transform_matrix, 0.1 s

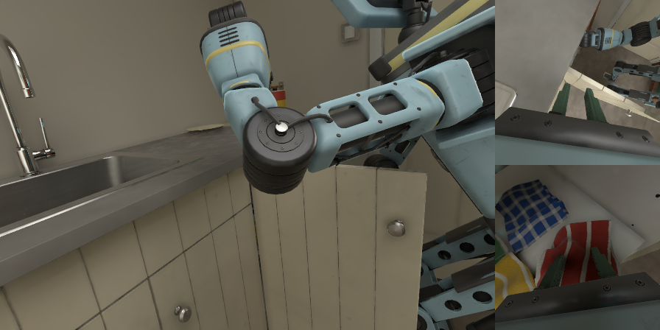R 628 -110 552, 58 -35 -74, -51 -86 1, 52. L 470 254 1014, 9 -46 -88, -98 -18 0, 28. Base. Camera 133 819 1064, 54 -80 -26, -84 -53 -12
right matrix: 0.634 -0.514 0.577 0.628 -0.375 -0.858 -0.352 -0.110 0.676 0.007 -0.737 0.552; gripper: 0.052
left matrix: 0.157 -0.984 0.088 0.470 -0.870 -0.180 -0.458 0.254 0.467 -0.004 -0.884 1.014; gripper: 0.028
base: 0.000 0.000 0.000

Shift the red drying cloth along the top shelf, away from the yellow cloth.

right matrix: 0.636 -0.512 0.578 0.628 -0.373 -0.859 -0.350 -0.110 0.676 0.007 -0.737 0.545
left matrix: 0.157 -0.984 0.087 0.470 -0.870 -0.180 -0.459 0.254 0.467 -0.004 -0.884 1.014
